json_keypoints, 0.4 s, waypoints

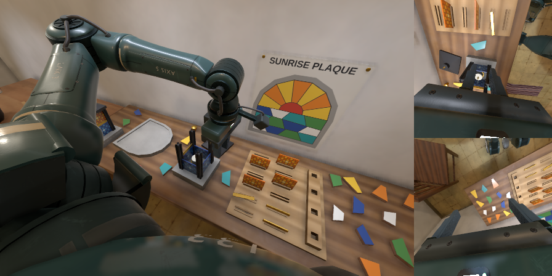R 373 -304 393, 0 0 -100, 0 100 0, 110. L 360 217 193, 10 4 -99, -99 -6 -11, 29. Base. Head 39 42. Camera 94 52 519, 57 46 -67, 63 -78 0
{"right": {"points": [372.6, -303.6, 512.8, 372.6, -368.6, 392.8, 372.6, -238.6, 392.8]}, "left": {"points": [348.1, 211.9, 312.6, 336.1, 215.9, 190.8, 384.8, 218.6, 195.9]}, "base": [0.0, 0.0, 0.000], "head": [0.682, 0.741]}

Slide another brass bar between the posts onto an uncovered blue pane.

{"right": {"points": [372.7, -303.5, 512.8, 372.7, -368.5, 392.8, 372.6, -238.5, 392.8]}, "left": {"points": [325.7, 151.1, 278.1, 314.6, 185.3, 152.7, 407.9, 150.3, 176.7]}, "base": [0.1, -0.2, 0.000]}
